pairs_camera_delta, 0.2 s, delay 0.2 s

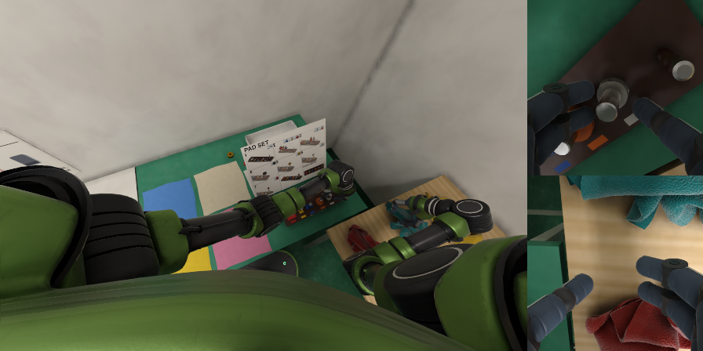R 571 169 738, 0 47 88, 51 76 -40, 34, tips 0 -26 145, 12 25 146, -12 25 146. L 331 100 859, -9 39 92, 92 40 -8, 30, tips 0 23 146, 12 -25 146, -12 -24 146. Base. Head 8 62. Camera 1660, 0 -47 -88

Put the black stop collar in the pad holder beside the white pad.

R: grip=+1 thumb thumb_x=+0 thumb_y=+0 thumb_z=+0 index index_x=+0 index_y=+1 index_z=+0 middle middle_x=+0 middle_y=+0 middle_z=+0 | L: position x=+0 y=-3 z=-6 thumb thumb_x=+0 thumb_y=+1 thumb_z=+0 index index_x=+0 index_y=+2 index_z=+0 middle middle_x=+0 middle_y=+1 middle_z=+0 | base forward=+0 left=+0 turn_left=+0.0
